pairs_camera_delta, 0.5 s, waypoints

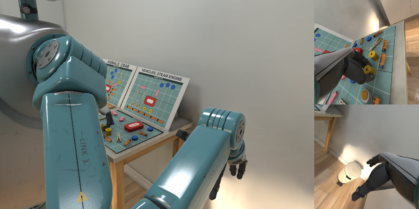R 172 198 522, -4 94 34, 71 -21 67, 96, tips 15 -12 123, 21 106 124, 4 106 125. L -274 111 1038, -5 94 34, -100 -4 -2, 21, tips 16 -28 124, 24 -65 125, 6 -63 125. Base. Camera 1242, 4 -94 -34

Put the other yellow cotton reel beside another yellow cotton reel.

R: position x=+0 y=+0 z=+0 | L: position x=+0 y=+1 z=+0 grip=+9 thumb thumb_x=+0 thumb_y=+5 thumb_z=+0 index index_x=-1 index_y=-5 index_z=+0 middle middle_x=+0 middle_y=-6 middle_z=+0 | base forward=+0 left=+0 turn_left=+0.0
